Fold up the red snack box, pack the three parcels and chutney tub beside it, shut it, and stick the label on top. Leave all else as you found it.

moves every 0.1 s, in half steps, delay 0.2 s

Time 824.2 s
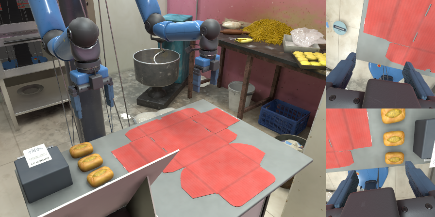C530 R446598418500600500424500435094e402565480 L540614491500600500424500434094e488564552

hold
B502501499
B506502498
B511504496
B517507494
B522509493
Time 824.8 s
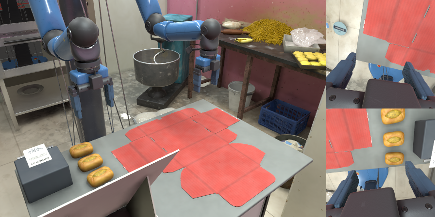C530 R447598417500600500424500435094e403565479 L541613490500600500424500435094e489564551

B526510491
B528510490
B529511490
B530512490
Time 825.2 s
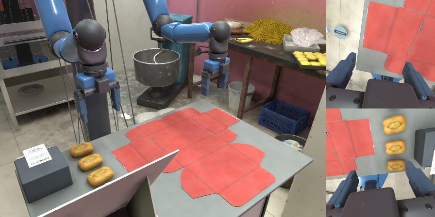C530 R452598412500600500422500437094e410565475 L548613483500600500423500436094e498564544

B529511489
B527510490
B524509491
B521508493
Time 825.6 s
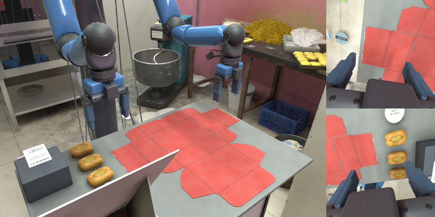C530 R460598403500600500420500440094e419565468 L559614470500600500421500439094e509564535

B516506495
B511505496
hold
hold
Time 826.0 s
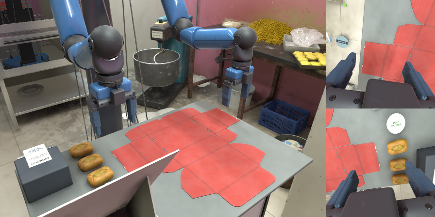C530 R465599397500600500419500441094e425565463 L565614462500600500419500441094e517564528

hold
R496498503
L500500500
hold
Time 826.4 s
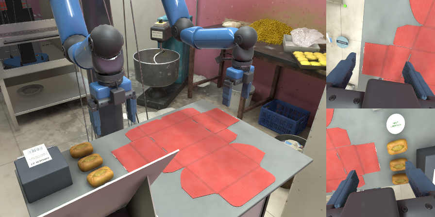C530 R465598397500600500419500442094e426565462 L565613463500600500419500441094e518564527

hold
hold
hold
hold
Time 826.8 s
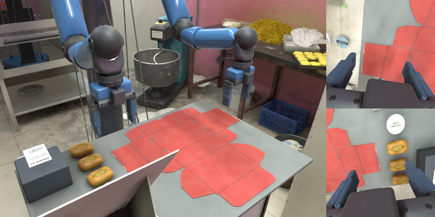C530 R465599397500600500419500442094e426565463 L565614462500600500419500441094e518564527

R518520505500498500480 L497512494500502500469
R542544507500498500460 L496528482502504501460
R559560510502496501460 L498536478502504501460
R565568511502496501460 L499538477500504500460
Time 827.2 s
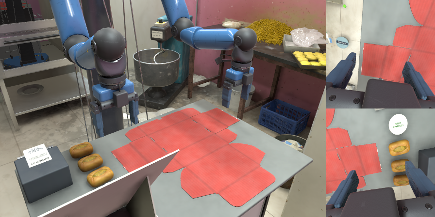C530 R466600398500600500419500441094e427565463 L565615462500600500419500441094e518564526

R567572512500496500460 L499550477502506501460
R564572512500496500460 L501558478502504501460
R555574508500496500460 L503558481500502500460
R545576502500496500460 L503550486498502499460
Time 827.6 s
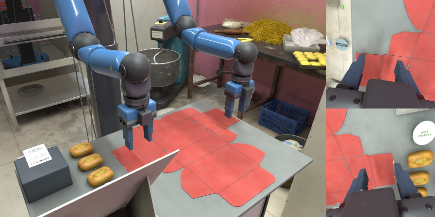C530 R482617400499600501421500439054e432563463 L564626456499600502417500445053e520561522

R530566496499498497460 L502528492498500499469
R516550493499500497500 L501508498
R506528494498500499460
R501508498498500499467
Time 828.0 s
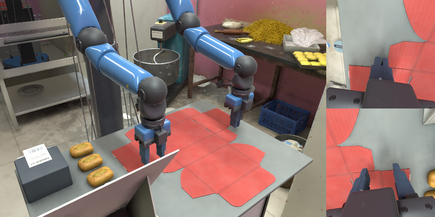C530 R490631400499600502422500437047e440558459 L565635454499600502416500445003e522556517

hold
R497498501
hold
hold
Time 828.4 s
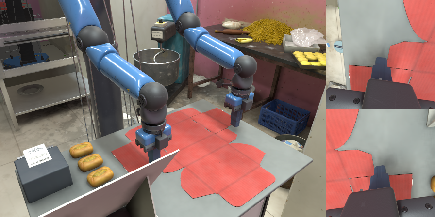C530 R491635400499600501422500437000e441556458 L565635454499600501416500445000e522557517

hold
R501516498 L503516499
R503530499 L503530499
R503526499 L501528498
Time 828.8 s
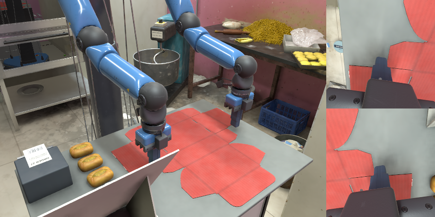C530 R491635399499600501422500437000e441557458 L565635454499600501416500445000e522557517

R504516500 L498518499
R508508507 L494506494
R510502510 L488504493
R508500507 L489504494
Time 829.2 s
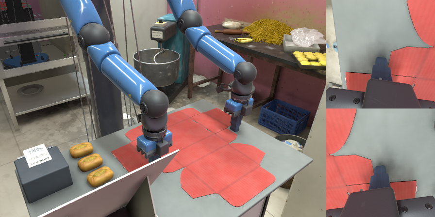C530 R491640399499600501422500437000e443554456 L565640453499600502416500445000e524554515

L495502497
R504494500496500495500 L495498497495502497500
R504486502488500489500 L493488496486502492500
R503478506480500482500 L491478495477498487500
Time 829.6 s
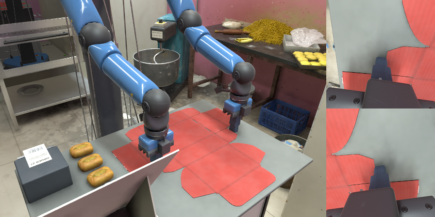C530 R492640400499600500422500437000e443554456 L564640452500600501417501445000e523554514

R506472510475504479500 L489472496473496483500
R511470513480512482500 L484470496476488485500
R514470512486518488500 L484470491482482490500
R518472512490516492500 L484472484491484495500
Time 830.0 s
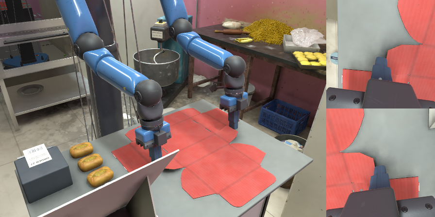C530 R493635401510598485420499440000e435564467 L563635452511598486418501442000e516564525

R525476516496508495500 L479474479496492498500
R534480521504496497500 L469478474499506502500
R542484528507486499500 L460484469502514505500
R544494529510488499500 L457494467501512510500
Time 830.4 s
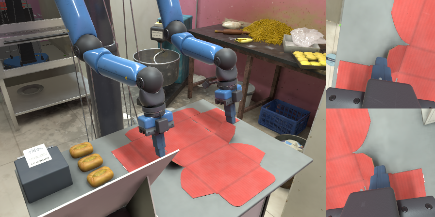C530 R497628404513597478415499447000e432567473 L559628449517597481424501435000e511567530

R544496529513494498500 L461498467500506512500
R541504529513498498500 L460506469502502513500
R538512530513498498500 L461512472502500513500
R535522528511498497500 L463522475500500512500
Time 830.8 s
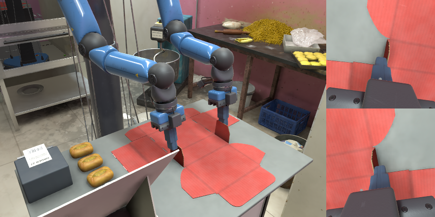C530 R505627409515598486419504441000e437565471 L551627443510598481419497441000e510566526

R530530524511500497500 L469530478499502511500
R524540518509500496500 L475538484497500510500
R518540512506500494500 L482540488497500510500
R510526508 L490526492
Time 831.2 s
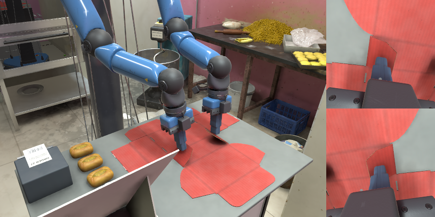C530 R513633416517598495420511442000e442561469 L543633437500598482420490442000e511562520

hold
hold
hold
hold
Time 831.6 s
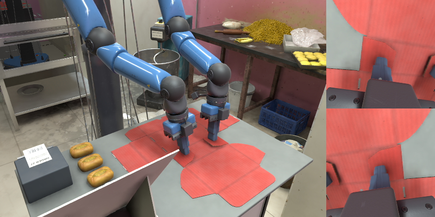C530 R516638417519598497420514442000e444560468 L541638435497598481420486442000e511561517

hold
R502464501 L500474500
R503428504500498500500 L500446500
R492422518499484502500 L500436500
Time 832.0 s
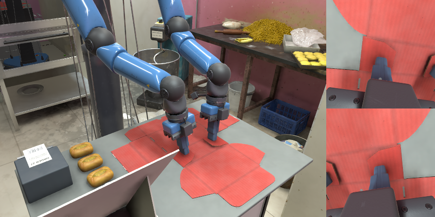C530 R515637417519598497420514442000e444560468 L541637436497598481420486442000e511561518

R481436535498468504500 L497442501498504499500
R471464548496454507500 L491466500496522498500
R465494556495446509500 L485494498495540497500
R461508558498444508500 L484506496495548497500
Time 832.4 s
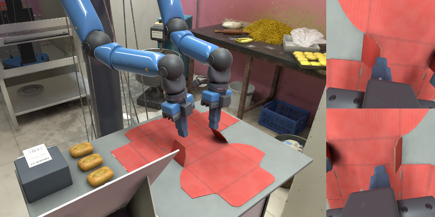C530 R514623421519598498427512432000e440564472 L541625435497598480419486443000e510562520

R461508558498444508500 L484506496493550496515
R461508558495444509500 L484506496493552496500
R461508558495444509500 L481508497493552496520
R459506557496446507500 L483506498493550496500
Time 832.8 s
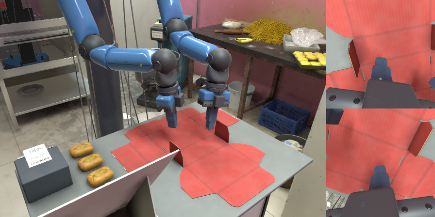C530 R506622433513599501460507408000e434569479 L538625435493597478404487474000e510563521

R459506557496446507500 L482506499493550496523
R460508556496444507500 L483506498493550496500
R463508555495444509500 L483506498493550496505
R460508556495444509500 L483506498493550496500
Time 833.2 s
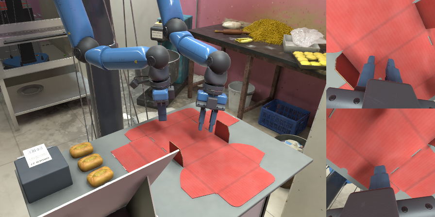C530 R496624447506600502507501400000e426573487 L533627434486596477402490518025e510563521

R461512558496446507500 L482506499493550496505
R466524566499458506500 L482506499492550498500
R474538572500472504500 L482506499492550498505
R481540563499486502500 L485506498493550496500
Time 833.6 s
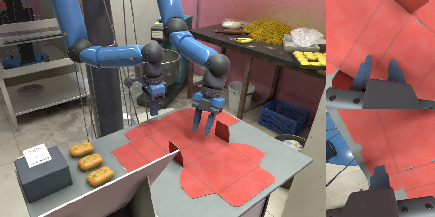C530 R488627460500600499546499411000e417576495 L529629434480596479416494554035e510562519

R490534547 L485508498493548496500
R495520525 L491518500495530497500
L498526499
R500500500 L500528500
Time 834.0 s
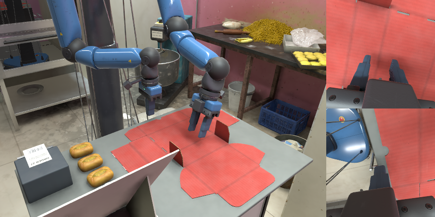C530 R485634472499600499555499416000e410577499 L526630434475595481438499578040e510561517

L500528500
L500530500
L499528502
L499516502
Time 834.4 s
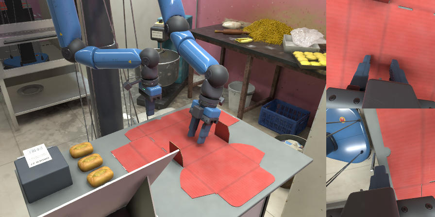C530 R484635473499600499554500416000e410577500 L526637433475595482441500581040e511559515

hold
hold
hold
hold
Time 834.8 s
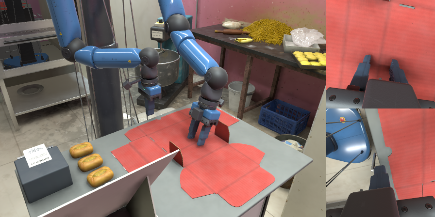C530 R484635473499600499554500416000e410577500 L526638433475595481441501581040e512558514

hold
R504500497
hold
hold
